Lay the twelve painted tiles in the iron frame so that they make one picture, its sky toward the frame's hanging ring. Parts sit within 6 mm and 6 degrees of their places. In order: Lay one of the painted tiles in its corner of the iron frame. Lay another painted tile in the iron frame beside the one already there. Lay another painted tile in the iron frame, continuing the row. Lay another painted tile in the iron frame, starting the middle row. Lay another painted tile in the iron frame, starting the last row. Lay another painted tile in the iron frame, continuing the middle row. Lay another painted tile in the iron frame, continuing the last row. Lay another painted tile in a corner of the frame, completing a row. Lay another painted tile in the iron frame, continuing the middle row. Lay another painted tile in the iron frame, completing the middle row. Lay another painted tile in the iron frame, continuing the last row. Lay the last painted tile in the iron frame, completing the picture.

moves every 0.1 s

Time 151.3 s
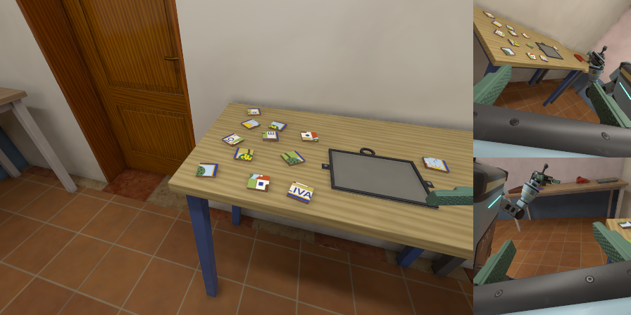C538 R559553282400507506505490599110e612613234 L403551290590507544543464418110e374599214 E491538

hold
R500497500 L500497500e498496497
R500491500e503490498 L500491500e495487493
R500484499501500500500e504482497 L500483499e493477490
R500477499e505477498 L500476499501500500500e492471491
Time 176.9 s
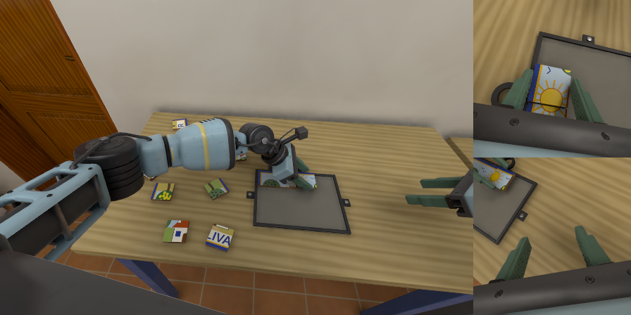C547 R604606322462576553582500558064e635572216 L551626343573568493489502401054e443575314 E514547

hold
hold
L500499499499500501500
L501496498
L501496497498500501500
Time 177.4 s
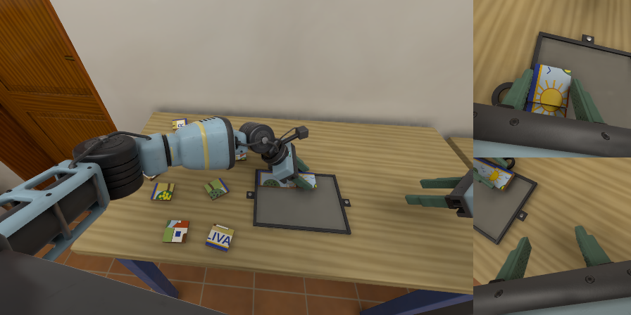C547 R604606322462576553582500558064e635572216 L551625343573568493489501401054e443574314 E514547

L502497497
L502499498
L501501500
L499503501
L499504501
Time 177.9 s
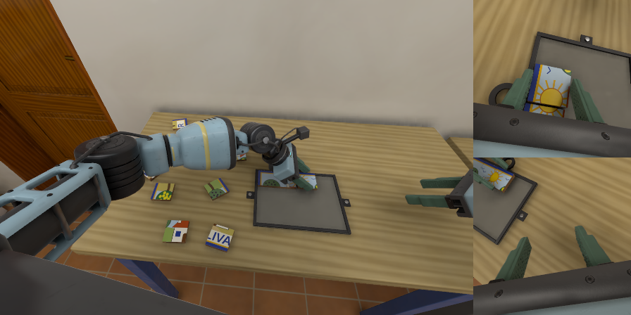C547 R604606322462576553582500558064e635572216 L551626343572568492489500401054e443574314 E514547

L498504502
L498504502501500500500
L498503502
L498502502501500500500
hold
L498501502501500501500
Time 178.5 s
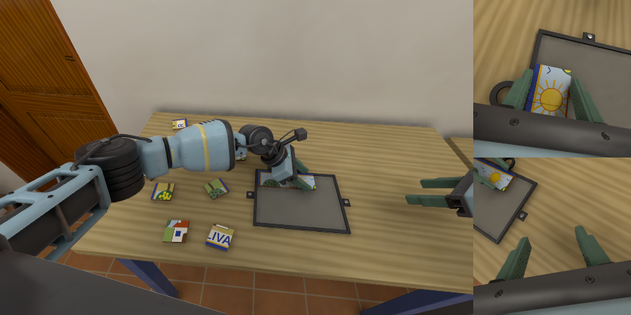C547 R604606322462576553582500558064e635572216 L551627343573568492489501401054e443575314 E514547

hold
hold
L500500500500500500500
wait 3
L500500500500500500510
hold
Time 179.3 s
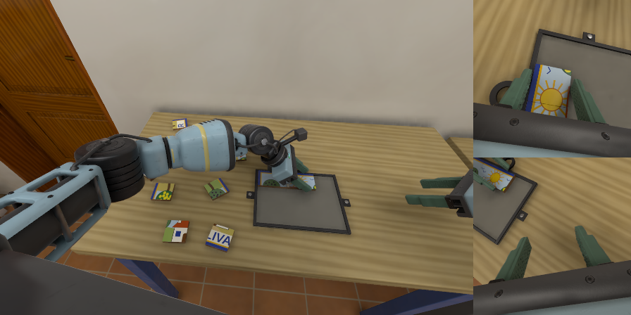C547 R604606322462576553582500558064e635572216 L551627343573568492489501401063e443575313 E514547

hold
L500500500
L499498501
L499492501501500501500
L496486501501501501500
L489481500500504501500
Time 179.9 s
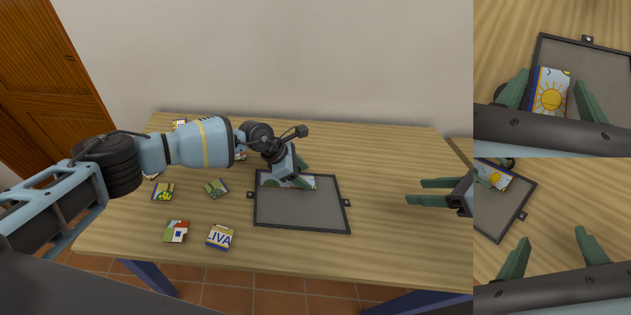C547 R604606322462576553582500558064e635572216 L550624343572569493488502401064e442573314 E514547

L480480499500508501504
L471481497500512501500
L463486496500515501500
L458492496500517501500
L455497496499518502500
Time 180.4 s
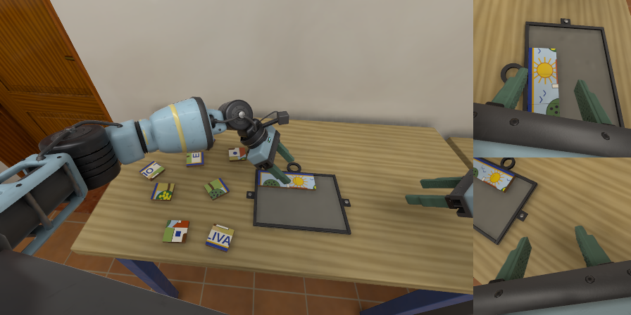C547 R604606322462576553582500558064e635572216 L533616342567570477466502406068e430570316 E514547

L454500496499519502500
L454501496500519502500
L453501496500519502500
L454501496500519502500
L454504497501519502500
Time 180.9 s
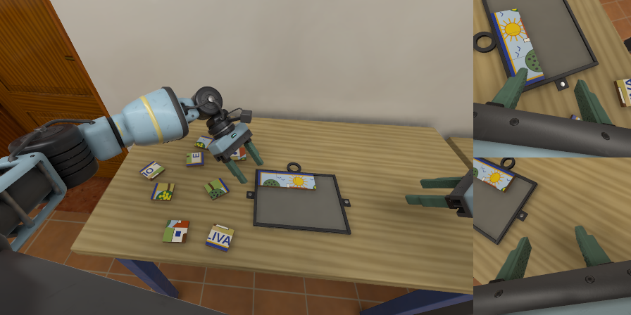C547 R604606322462576553582500558064e635572216 L508616341553572455435500424068e421569315 E514547

L455507496501518502500
L457509496500517501500
L463510497500515501500
L472509498500511501500
L482507499500507501500
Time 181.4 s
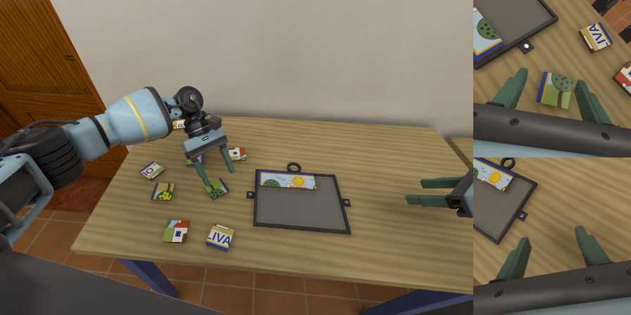C547 R604606322462576553582500558064e635572216 L487620339537573443416500445068e415569314 E514547

L491504499
L498501500501501501500
hold
L501499500500500500500
L501502499
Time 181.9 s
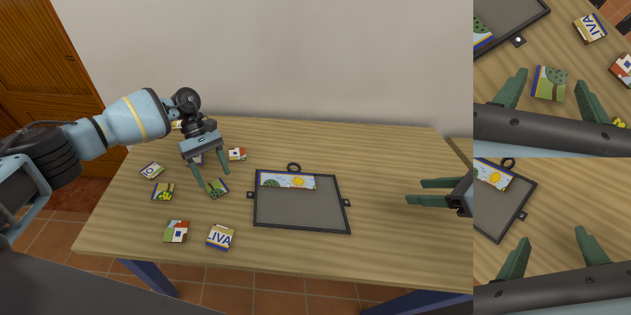C547 R604606322462576553582500558064e635572216 L485621339535574443415500448068e415569314 E514547

L502506497
L503510496499501500500
L503511495499501499500e502502500
L503511496
L501509498
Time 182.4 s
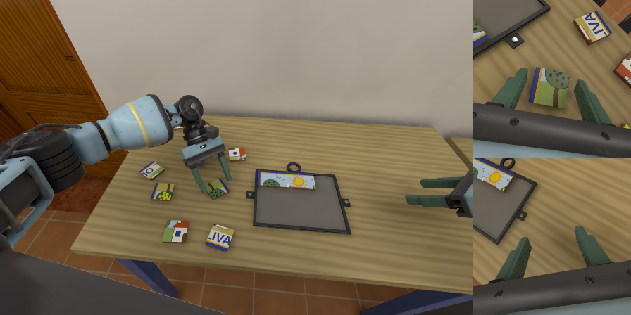C547 R604606322462576553582500558064e635572216 L486626337535573441414500448068e416570313 E514547

L500508499
L499505500
L500503500
hold
hold
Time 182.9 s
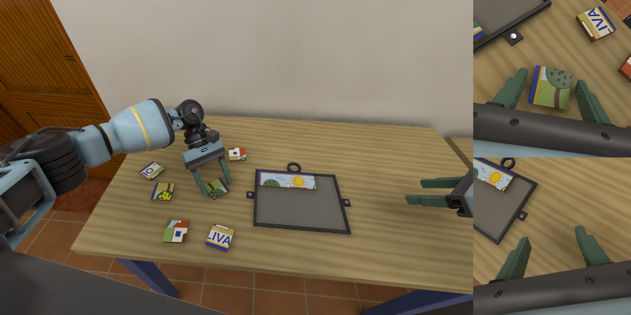C547 R604606322462576553582500558064e635572216 L486628337535573441414500448068e416571313 E514547

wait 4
L501500500
hold
hold
hold
L500500500500500500480
hold
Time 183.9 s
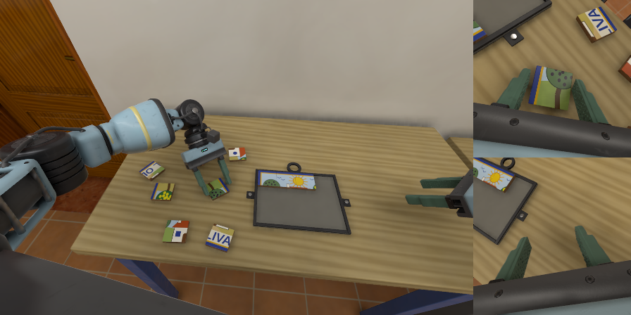C547 R604606322462576553582500558064e635572216 L487628337535573441414500448055e416571313 E514547

hold
hold
L500497500
L500491500
L501484500500499500490
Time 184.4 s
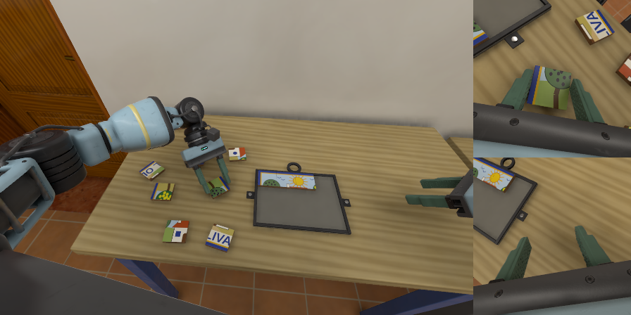C547 R604606322462576553582500558064e635572216 L487626337535573441414500448054e416571313 E514547

L502480500500496500500
L504479500500492500500
L507481500500488499500
L508486499500485499500
L509491499499482500500
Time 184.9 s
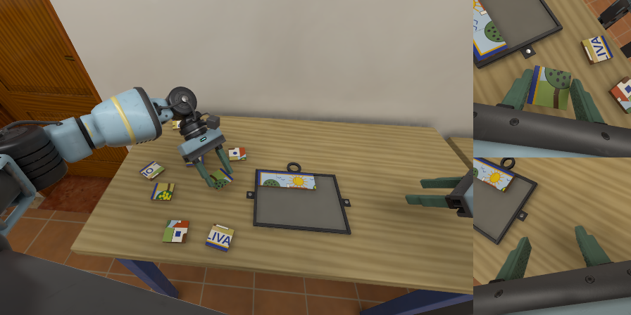C547 R604606322462576553582500558064e635572216 L490616336546573450427500432054e409568312 E514547

L510495500499481500500
L511498500500481500500
L510499499500482500500
L510500499500482499500
L510500500500481499500
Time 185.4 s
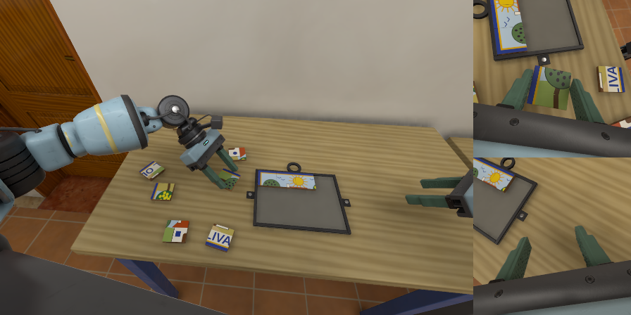C547 R604606322462576553582500558064e635572216 L496616336561573469455500411054e400568308 E514547

L509500500500481500500
L509499500500481500500
L510500500500481500500
L510500500500481500500
L509500499500481500500e494492499
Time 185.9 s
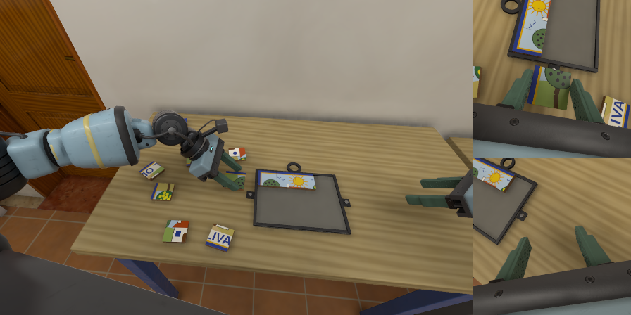C547 R604606322462576553582500558064e635572216 L501616336568573493489500401054e395567306 E514547

L509499499500481499500
L510499500500481500500
L509500500500481500500
L509500499500481500500
L509501499500481500500
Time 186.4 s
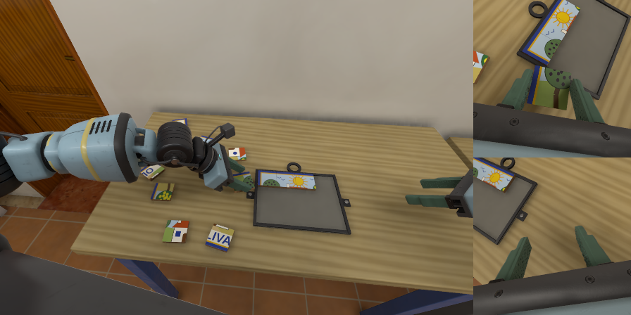C547 R604606322462576553582500558064e635572216 L506616335566573517524500403054e395566306 E514547

L509500500500481500500
L509500500500481500500
L509500500500481500500
L509499500500481499500
L509499500500481499500
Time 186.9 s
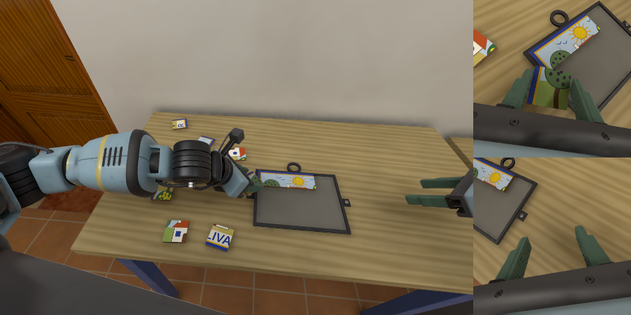C547 R604606322462576553582500558064e635572216 L511615335557573539556500417054e402573307 E514547

L509500499500480500500
L509501499500480500500
L509500499500481500500e527511504
L508500499500481500500e528509504
L508500499500481500500e530510503
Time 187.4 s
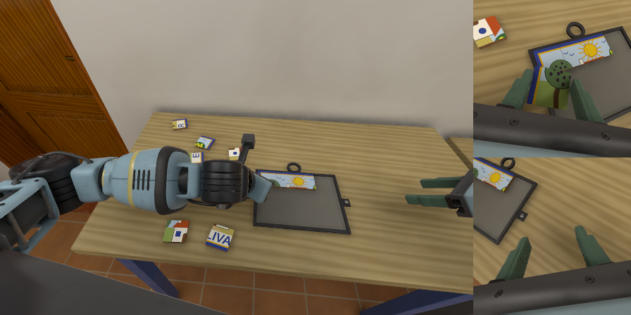C547 R604606322462576553582500558064e635572216 L515616335539573556582500443054e415580309 E514547

L509501498500482500500e531511502
L509501498500482500500e533509501
L508503499500481500500e533503502
L508506498500481500500e532495504
L508508498500483500500e531492505
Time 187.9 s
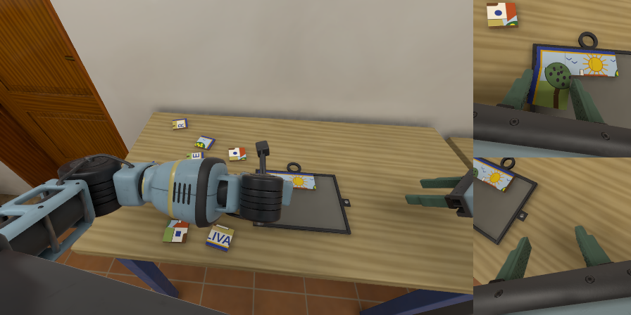C547 R604606322462576553582500558064e635572216 L520618334517573566597500475054e433583310 E514547

L507508499500485500500e527493503
L505508499500489500500e520496501
L503506499500493500500e513497501
hold
L500500501500499500500
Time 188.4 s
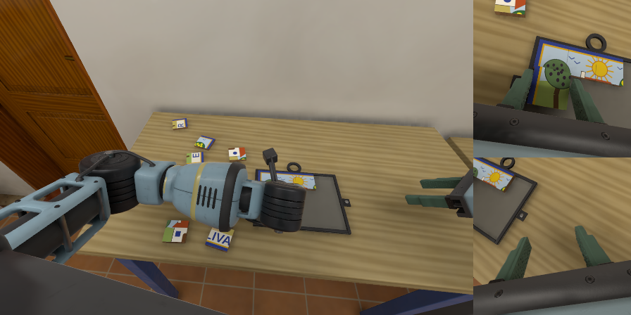C547 R604606322462576553582500558064e635572216 L522621334507573568599500489054e442581311 E514547

hold
hold
L501504499
L500508500500501499500e498497501
L500509500e498494503
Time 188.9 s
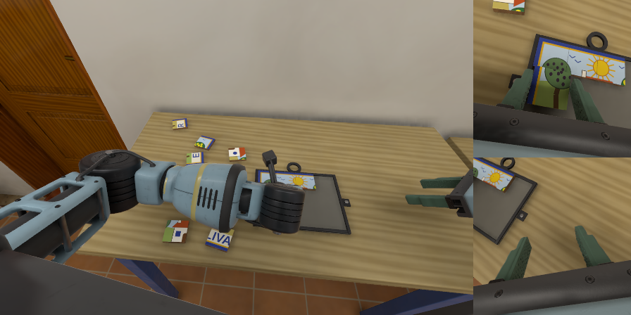C547 R604606322462576553582500558064e635572216 L522623334508573568599499489054e442581311 E514547

L499507501e499493503
L499507500e500495502
L499504502e500494503
L498504502e499493503
L498503503e499493503
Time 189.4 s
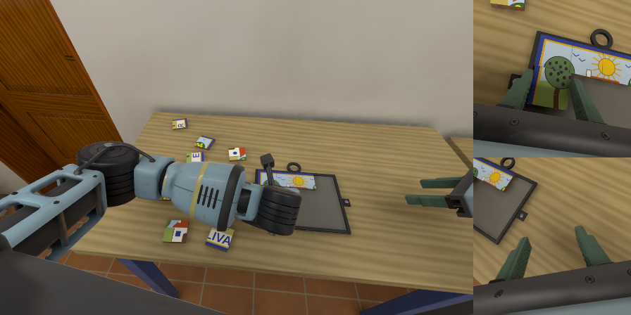C547 R604606322462576553582500558064e635572216 L521626335508573568599499489054e442577313 E514547

L498502503e499492503
L498502502e499493503
Le500495502
L500500502500500500500
hold
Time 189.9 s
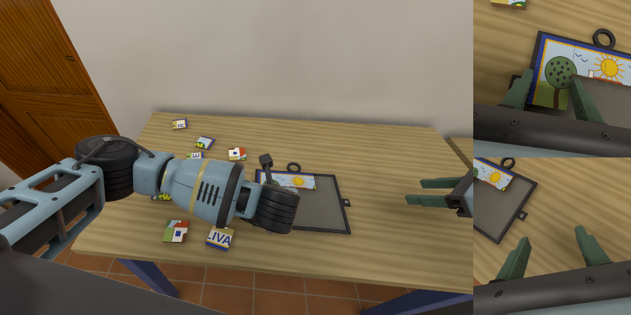C547 R604606322462576553582500558064e635572216 L521627335508574567599499489054e442575314 E514547

hold
L500500502501500500510
hold
hold
L500500500
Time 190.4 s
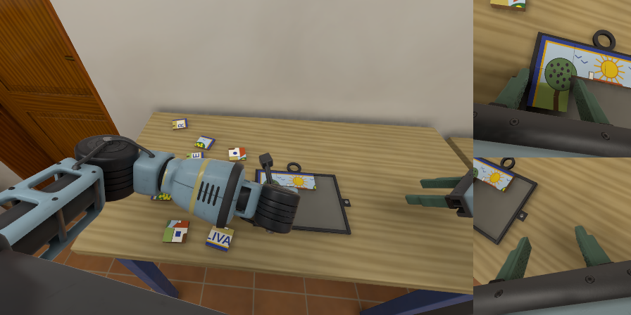C547 R604606322462576553582500558064e635572216 L521627335508573568599499489064e442574314 E514547

L500499499
L500493499e501490504
L499486501e501481507
L493481504500499500500e494480507
L484480509500498500504
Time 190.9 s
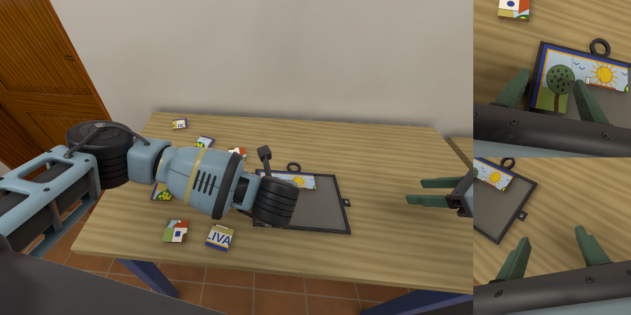C547 R604606322462576553582500558064e635572216 L519620337507573568599499490064e441568316 E514547

L473482515500497500500
L464486521501496500500
L458492525501495500500
L455497527501494500500e461492498
L453499527501494500500e461493495
